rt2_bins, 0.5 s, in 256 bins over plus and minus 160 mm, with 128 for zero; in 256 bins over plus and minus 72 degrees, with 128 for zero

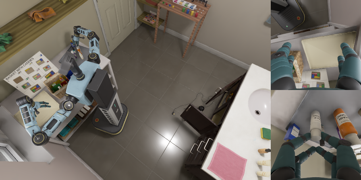R 558 -531 885, 37 31 -88, -63 78 0, 17, tips 19 -17 130, 19 17 131, -19 6 127, -19 -6 127. L 346 314 1022, 4 -3 -100, 50 87 0, 112, tips 19 66 131, 19 -66 131, -19 -66 131, -19 66 131. Base. Camera -587 424 2210, 17 -41 -90, -94 -33 -3

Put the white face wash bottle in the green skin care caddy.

0 128 127 152 128 128 128 249 128 129 128 128 127 128 128 127 129 128 129 129 128 128 128 128 128 128 0 128 128 128 128 128 128 128 128 128 128 128 128 128 128 128
